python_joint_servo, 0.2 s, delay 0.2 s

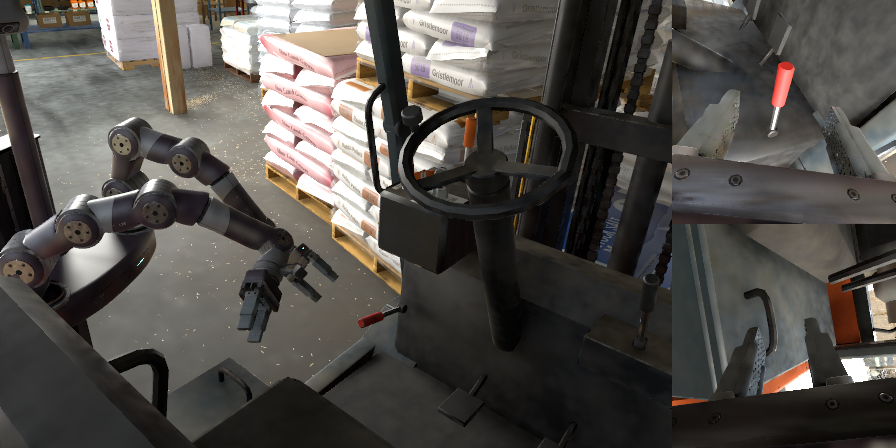R joints -22 57 9 57 118 -92 50, 579 -196 1021, 7 -92 -38, -21 -38 90, 39. L joints 2 15 76 52 148 24 -63, 634 166 901, 83 -18 -53, -54 4 -84, 80. Torso joints 681. Camera 973 -1035 1744, -22 86 -46, 97 25 1
right.servo_j([-0.375, 0.999, 0.150, 0.989, 2.058, -1.600, 0.879])
right.gripper.move(0.039)
left.servo_j([0.042, 0.261, 1.333, 0.910, 2.576, 0.413, -1.105])
left.gripper.move(0.080)
torso.move(0.681)

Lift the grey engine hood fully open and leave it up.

right.servo_j([-0.290, 0.957, 0.245, 1.101, 2.001, -1.465, 0.997])
left.gripper.move(0.079)
